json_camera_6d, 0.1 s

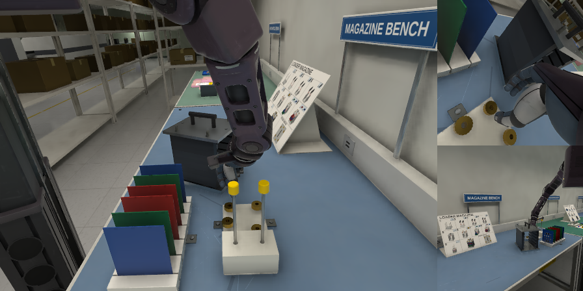R 24 100 586, 6 90 43, -36 -38 85, 36, tips 13 15 105, 20 63 105, 5 64 106, -8 34 56, -18 33 51. Base. Camera 415, -6 -90 -43
{"arm": {"position": [0.024, 0.100, 0.586], "rotation": [-0.930, 0.202, -0.307, -0.363, -0.378, 0.852], "gripper": 0.036, "thumb": [0.013, 0.015, 0.105], "index": [0.020, 0.063, 0.105], "middle": [0.005, 0.064, 0.106], "ring": [-0.008, 0.034, 0.056], "little": [-0.018, 0.033, 0.051]}, "base": [0.000, 0.000, 0.000]}

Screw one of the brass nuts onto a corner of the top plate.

{"arm": {"position": [0.024, 0.102, 0.588], "rotation": [-0.940, 0.189, -0.283, -0.336, -0.385, 0.860], "gripper": 0.035, "thumb": [0.013, 0.015, 0.105], "index": [0.020, 0.063, 0.105], "middle": [0.005, 0.064, 0.105], "ring": [-0.008, 0.034, 0.056], "little": [-0.018, 0.033, 0.051]}, "base": [0.000, 0.000, 0.000]}
